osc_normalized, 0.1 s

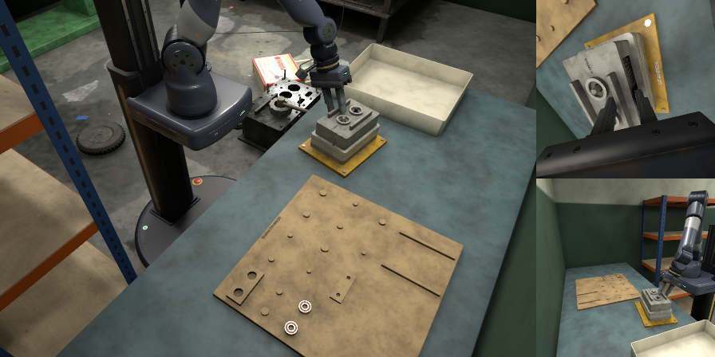R 432 209 119, 40 -7 -92, -90 15 -40, 33. Base. Camera 800 -662 811, -39 56 -73, 82 58 0

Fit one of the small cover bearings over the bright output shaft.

[-0.014, 0.004, 0.029, 0.000, 0.000, 0.000, 0.40, 0.000, 0.000, 0.000]
